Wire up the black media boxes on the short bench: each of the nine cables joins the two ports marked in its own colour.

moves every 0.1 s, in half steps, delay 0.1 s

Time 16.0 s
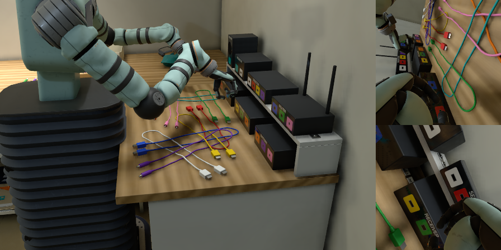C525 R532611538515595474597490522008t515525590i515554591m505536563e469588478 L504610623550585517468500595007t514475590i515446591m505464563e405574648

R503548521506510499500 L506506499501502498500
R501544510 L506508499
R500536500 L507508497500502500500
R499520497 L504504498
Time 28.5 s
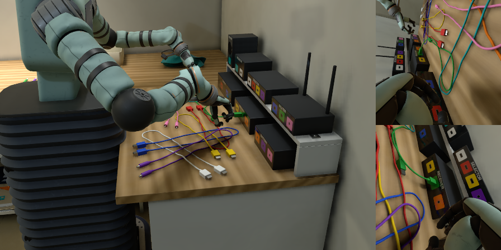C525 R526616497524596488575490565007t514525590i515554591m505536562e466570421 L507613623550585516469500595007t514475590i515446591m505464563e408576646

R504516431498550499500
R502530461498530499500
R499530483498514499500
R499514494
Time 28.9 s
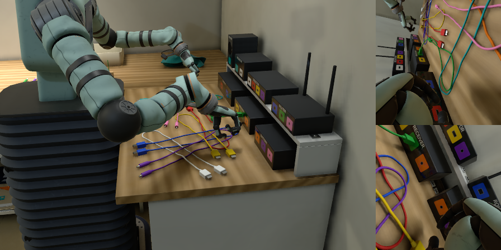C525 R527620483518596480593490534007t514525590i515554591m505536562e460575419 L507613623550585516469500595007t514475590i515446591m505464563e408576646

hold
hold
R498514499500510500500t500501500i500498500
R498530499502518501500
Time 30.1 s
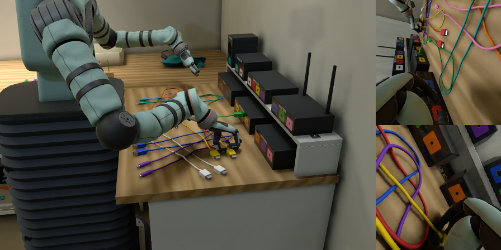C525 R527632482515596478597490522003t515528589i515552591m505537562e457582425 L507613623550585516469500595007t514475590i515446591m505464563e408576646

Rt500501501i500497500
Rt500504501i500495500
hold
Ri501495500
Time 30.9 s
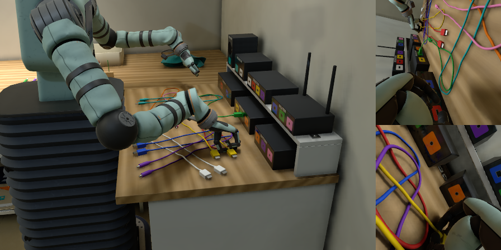C525 R527632482515596478597490522000t515531590i516546592m505537562e457582425 L507613623550585516469500595007t514475590i515446591m505464563e408576646

hold
R498494499t501507497i502493497m500500497
R498488499t500505498i501495498
R498480499m500500497
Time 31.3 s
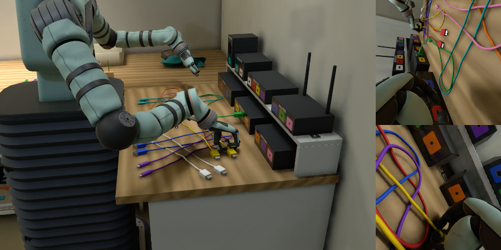C525 R527631482515596478597490522000t515532589i517545591m505537558e457582425 L507613623550585516469500595007t514475590i515446591m505464563e408576646

R498474499
R498470499m500500497
R498468499
R498478499
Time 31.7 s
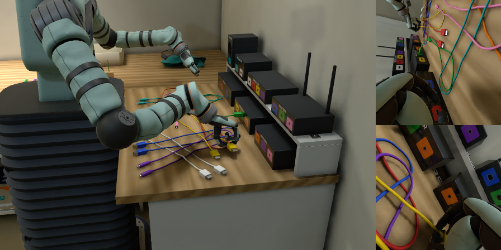C525 R527626482515596478597490522000t515532590i516545591m505537555e457581424 L507613623550585516469500595007t514475590i515446591m505464563e408576646

R500490500i501494497m500501498
hold
hold
R500464504501496498500 L509468501502500494500
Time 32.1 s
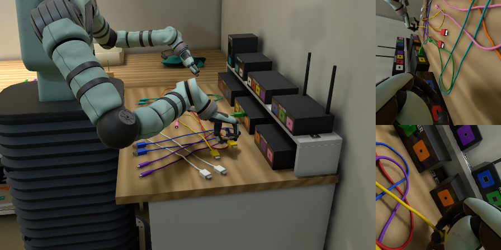C525 R527624482515596478597490522000t515532590i516545591m505538553e458581424 L507613623550585516469500595007t514475590i515446591m505464563e408576646

R500432514501486498500 L521442501504500486500
R500432538501464498500e530460486 L521442501504500486500
R503444559501446498500 L516454501504500491500
R503454569502436497500t501507497i501493496 L509472501502500494500
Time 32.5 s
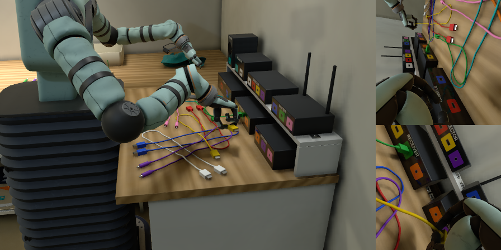C525 R528613489520596482591489540000t515532590i516545592m505538553e461576422 L511603624557580518469500595007t514475590i515446591m505464563e409573648

R504462571502434497500t501508496i501492495
R504464571504432498500t501510495i502490494 L498496499
R504466571504432498500t501511494i502489493
R502466570506434499500t502512493i503488492
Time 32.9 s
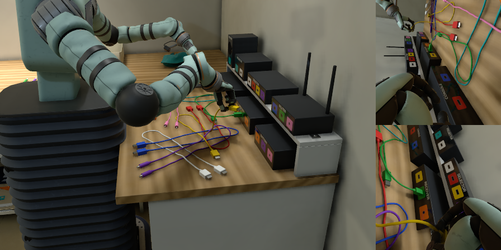C525 R529605505528596495561486578000t515532590i516545591m505538553e470567422 L512601624558579519469500595007t514475590i515446591m505464563e410573648

R502466570506434499500t502512493
R507468571506432499500
R517472570504436500500
R540490556504454500500
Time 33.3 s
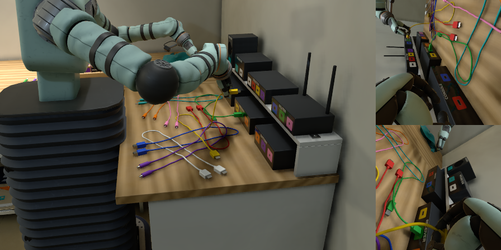C525 R530599521527596512516484597000t515533589i516545591m505538553e480556427 L512601624558579519469500595007t514475590i515446591m505464563e410572648

R558510540504472500500
R555514521503486499500
R542508508
R522500500
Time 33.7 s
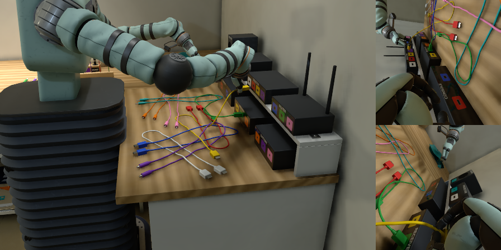C525 R541600529524595518497482598000t515533589i516545591m505538553e487556441 L512602624558579519469500595007t514475590i515446591m505464563e410572648

R505496496501500498500
Rt501510495i502490494
R498498499t501506497i502493496
Rt500505498i501495497
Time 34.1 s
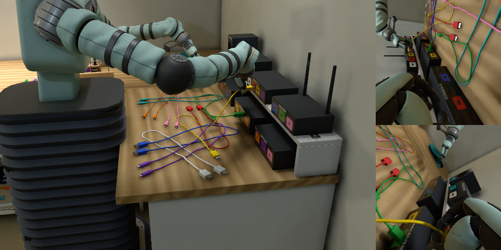C525 R543600529524595519496481598000t515533589i516545591m505538553e488557443 L512601624558579519469500595007t514475590i515446591m505464563e409572648

Rt500505498
hold
Ri500494497
hold
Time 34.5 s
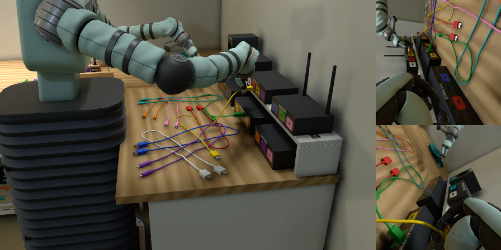C525 R543601529524595519496481598000t515533589i516545591m505538553e488557444 L512601624558579519469500595007t514475590i515446591m505464563e410572648

R499498497501504503500
R502502497501508510500
R502504497501510513500
R502502497501510510500
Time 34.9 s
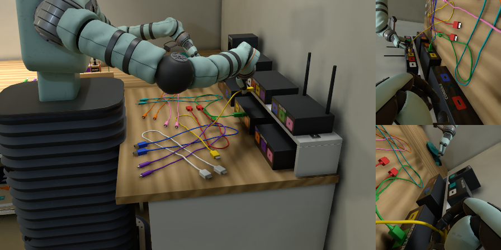C525 R544601529520596518501481598000t514532590i516545591m505538553e488557444 L512601624558579519469500595007t514475590i515446591m505464563e410572648

R501500498501506506500
R499498497501502503500
hold
hold
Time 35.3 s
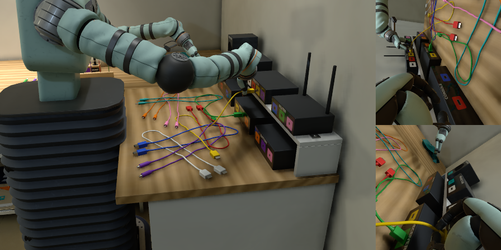C525 R544602529517597518506481598000t514532590i516545591m505538553e489557445 L512601624558579519469500595007t514475590i515446591m505464563e410572648

hold
R500498504504500500500
R502498508507500500500
R502498504504500500500
hold
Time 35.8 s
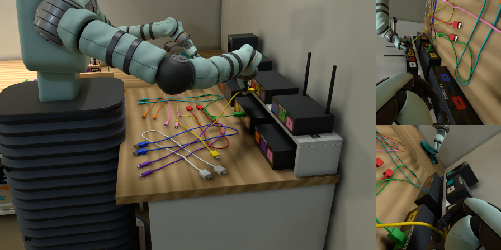C525 R545602530517596520506478597000t514532590i516545591m505538553e488558446 L512601624558579519469500595007t514475590i515446591m505464563e410572648

R503496499
R504496500
R506496499
R509496497
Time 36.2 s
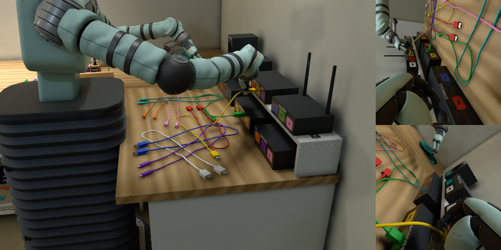C525 R546602530516596521506478597000t514532590i516545591m505538553e489558447 L512601624558579519469500595007t514475590i515446591m505464563e410572648

R512496496t501506497i501493496
R512496496t501508497i502492496
Rt501509496i502491495
Rt501510495i501490494
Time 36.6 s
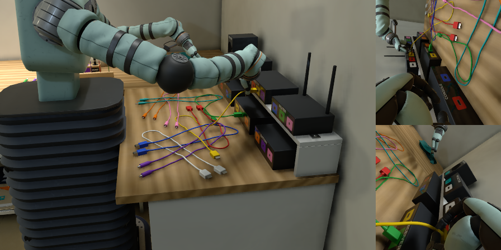C525 R547602530516596521506478597000t515532589i517545591m505538553e489558448 L511601624558579519469500595007t514475590i515446591m505464563e410573648

R506498499t501511494i500489493
Rt501513493i501488492
Ri502488492
hold
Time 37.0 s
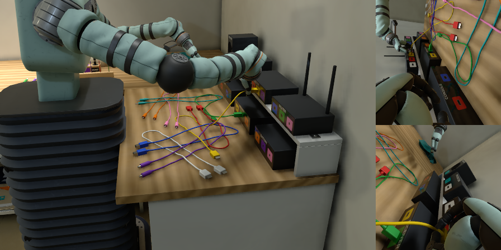C525 R548602530517596521506478597000t515533589i516544591m505538553e489558448 L512601624558579519469500595007t514475590i515446591m505464563e410573648

hold
R505498496
R510498495
R512498496
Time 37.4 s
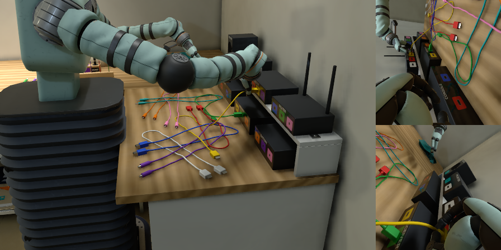C525 R548602530517596521506478597000t515533589i516544591m505538553e489558448 L512601624558579519469500595007t514475590i515446591m505464563e410573648

R512498496
hold
R509496497
R505496496
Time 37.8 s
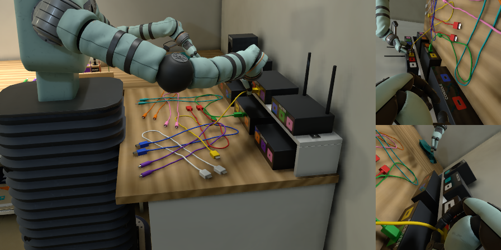C525 R548602530517596521505478597000t515533589i516544591m505538553e489559450 L511601624559579519469500595007t514475590i515446591m505464563e410573648

R502496497
hold
R502496497
hold
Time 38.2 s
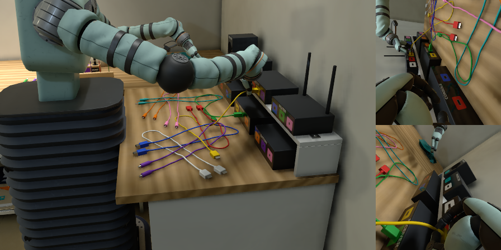C525 R548602530517596521506478597000t515533589i516544591m505538553e489558449 L512601624558579519469500595007t514475590i515446591m505464563e410573648

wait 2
Rt501509496i502492495m500500501
Rt500501499i500501498m500499505
Rt500494501i499508500m500498506
Rt500493502i499509501m500499507
Rt499492502i498510502
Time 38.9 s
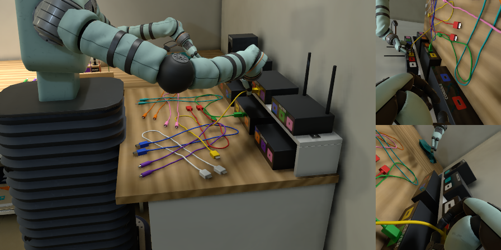C525 R548602530517596521506478597000t515531589i516546590m505536557e489558449 L512601624558579519469500595007t514475590i515446591m505464563e410573648

Rt499496501i498510503m500501503
R503496499t500499500i498510503
Rm500500501
Ri498506502
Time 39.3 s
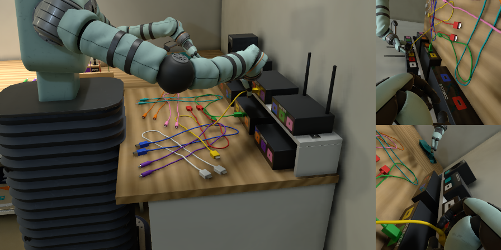C525 R548602530517596521505478597008t514525591i515553590m505537562e489558449 L512601624558579519469500595007t514475590i515446591m505464563e410573648

R498498499i499502501
R483480496i500497500
R467458493i501496499
R440456490i501496499
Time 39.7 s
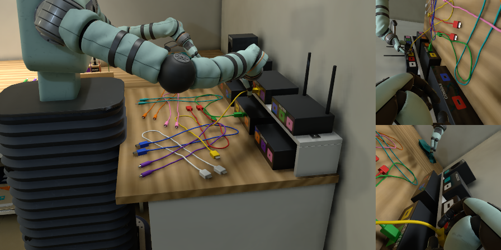C525 R548601530516596521506478597010t515525591i514558593m505536562e489558447 L512602624558579519469500595007t514475590i515446591m505464563e410573648

R415466488
R402476487
R397484486
R396486488
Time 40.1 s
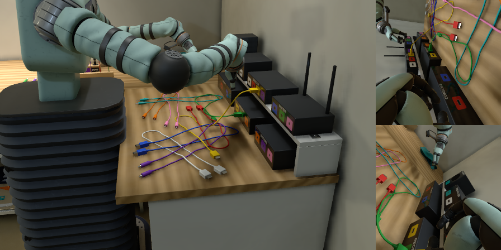C525 R531594527517596521506478597008t515525591i515554592m505536562e485553434 L512601624558579519469500595007t514475590i515446591m505464563e409572648

R396486488
R405490489
R421492490
R452494493
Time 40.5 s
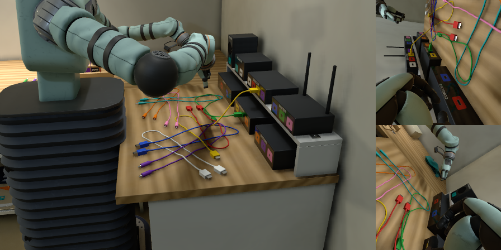C525 R510591524517596521506478597008t515525591i515554592m505536562e480551423 L512601624558579519469500595007t514475590i515446591m505464563e410573648

R482496498
R496498500
hold
hold
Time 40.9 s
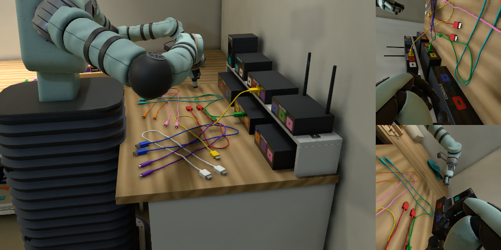C525 R504591524516596521506478597008t515525591i515554592m505536562e478551421 L512601624558579519469500595007t514475590i515446591m505464563e410573648

R497500501
R500510507494504501500
R504524519489510502500e512534534
R509534530484516502500e511560553
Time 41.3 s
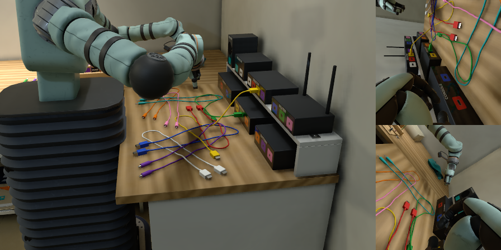C525 R504592524516597519507480598008t515525591i515554592m505536562e479552423 L512601624558579519469500595007t514475590i515446591m505464563e410573648

R516540539481526500500e510576570
R520542546481540497500e503588588
R525536550482552495500e492594604
R528524549485566493500e479594617
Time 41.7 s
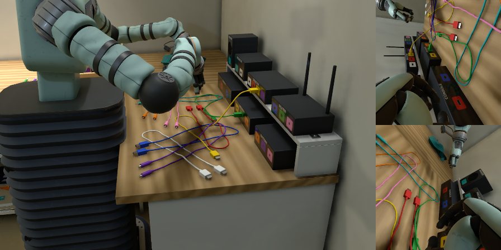C525 R507601532517598503526493596008t515525591i515554592m505536562e480567437 L512601624558579519469500595007t514475590i515446591m505464563e410572648

R524510544489576491500e465586625
R516498534495582490500e452574626
R506488520499582487500e445560619
R496482509499576487500e444544609
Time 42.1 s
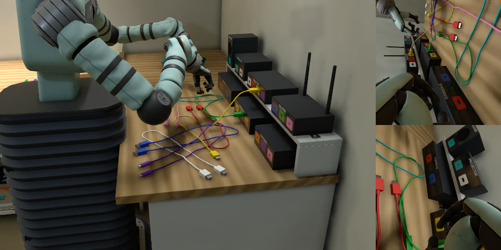C525 R513605541518597485572498569008t515525591i515554592m505536562e473586463 L512601624558579519469500595007t514475590i515446591m505464563e410572648

R492478502499566487500e449528594
R488478497499552490500e459514571
R488484497500536493500e472506547
R493490496499518494500
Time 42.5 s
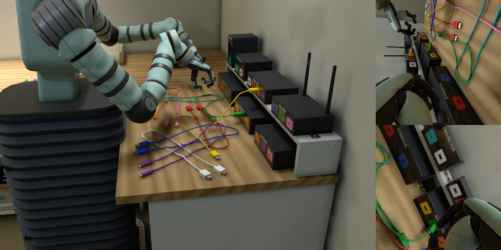C525 R511601543515596476596492527008t515525591i515554592m505536562e461593483 L512601624558579519469500595007t514475590i515446591m505464563e410572648

hold
hold
R498496499500500500500
hold
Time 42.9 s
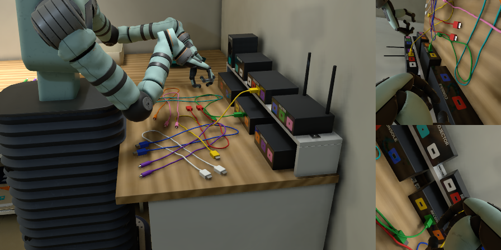C525 R511600542515596475598490519008t515525591i515554592m505536562e459593486 L512601624558579519469500595007t514475590i515446591m505464563e410572648

R507510500
R528536501
R539560502
R538578500
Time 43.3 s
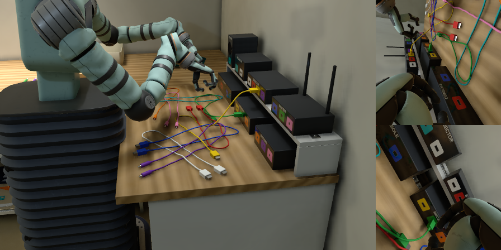C525 R515606543515595474598490519008t515525591i515554592m505536562e461592484 L512601624558579519469500595007t514475590i515446591m505464563e410572648

R526578500e523490479
R510562499e512494484
R499538497e504498491
R498516496
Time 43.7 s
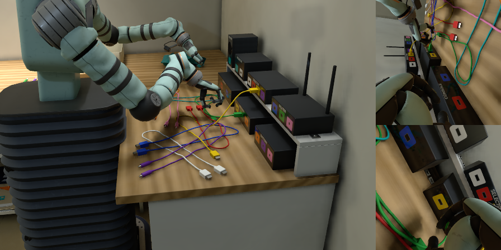C525 R520621544515595474598490519008t515525591i515554592m505536562e466590480 L512601624558579519469500595007t514475590i515446591m505464563e410573648

hold
hold
R491496525503496499500
R484494551504490500500
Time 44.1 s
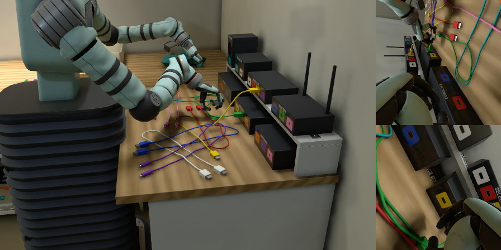C525 R519623544515596475598490519008t515525591i515554592m505536562e466590479 L512601624558579519469500595007t514475590i515446591m505464563e410572648

R482494562506488502500
R483494560506488502500
R485494550506490502500e510484528
R486496536506492502500e515482517
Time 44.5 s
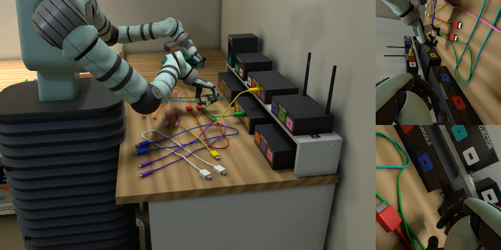C525 R516622558516597480596490527008t515525591i515554592m505536562e466588487 L512601624558579519469500595007t514475590i515446591m505464563e410572648

R493496519e511486509
Re505494503
hold
hold
R506498473497504498500
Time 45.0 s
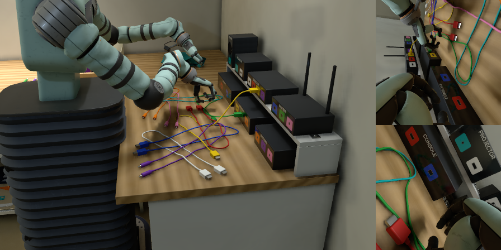C525 R514622562516597482595490529008t515525591i515554592m505536562e468586489 L512601624558579519469500595007t514475590i515446591m505464563e410573648

R513500447494510498500
R515500436494512498500
R516500434492512497500
R513498447492510497500e502504475
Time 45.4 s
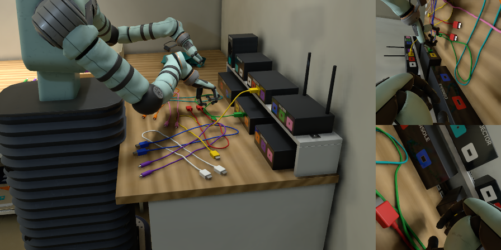C525 R517623553516596478597490524008t515525591i515554592m505536562e467588484 L512601624558579519469500595007t514475590i515446591m505464563e410572648

R509498460494508498500e505500482
R504498479
R501498491
hold
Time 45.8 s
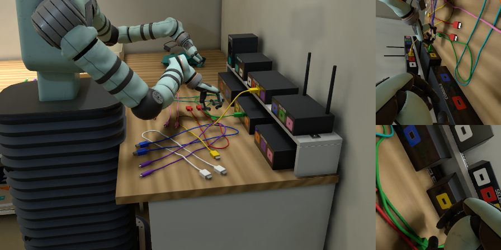C525 R520623544516595473598489519008t515525591i515554592m505536562e467589480 L512601624558579519469500595007t514475590i515446591m505464563e410572648

hold
R490494527502496501500
R483492553503492502500
R479492565504490500500
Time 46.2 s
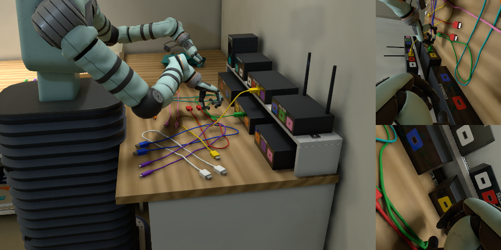C525 R519623548516595474597490521008t515525591i515554592m505536562e467589481 L512601624558579519469500595007t514475590i515446591m505464563e410572648

R478492567506490502500e506482542
R482492555504490500500e514476533
R488494537504492500500e518476521
R493496519e512484510
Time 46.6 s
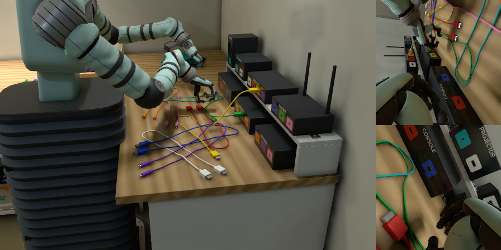C525 R515622561517596478596490528008t515525591i515554592m505536562e468585490 L512601624558579519469500595007t514475590i515446591m505464563e410572648

hold
hold
hold
R499514497e508492498
R499530497e513488499
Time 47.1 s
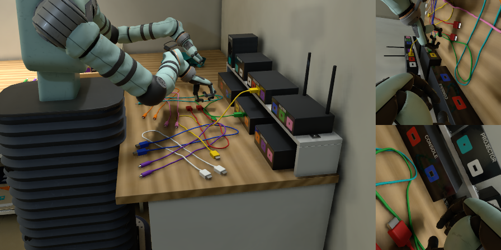C525 R514622563517596479595490528008t515525591i515554592m505536562e469584492 L512601624558579519469500595007t514475590i515446591m505464563e410572648

R499530497e509492501
R499526497e503496502
R499520497
R499512497
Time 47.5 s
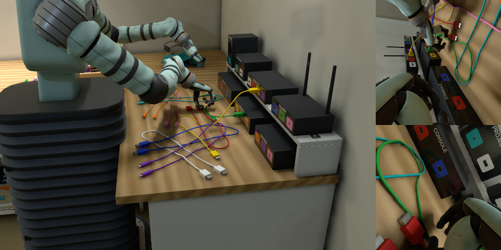C525 R514629563517596479595490528008t515525591i515554592m505536562e471582491 L512601624558579519469500595007t514475590i515446591m505464563e410573648

R501504498
R504500500
R511498502
R515496503
